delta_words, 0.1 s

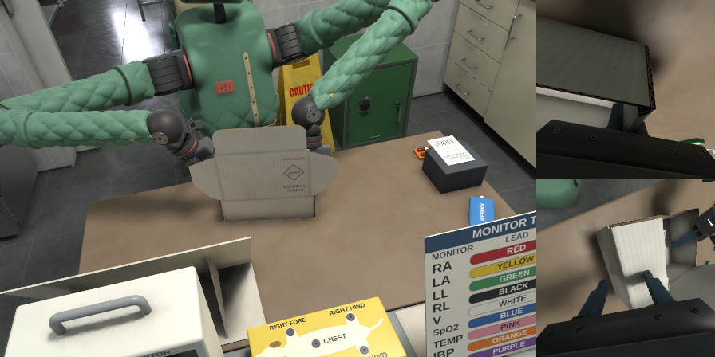R -189 744 837, 51 86 -1, 86 -51 -1, 62. L 51 803 837, -1 88 -48, 100 0 -2, 8. Base. Camera 832, -6 67 74, 100 8 0

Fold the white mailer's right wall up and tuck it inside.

R right 12 down 7 tipleft 9 open 1 L down 8 near 1 tipaway 0 close 3 B500500500
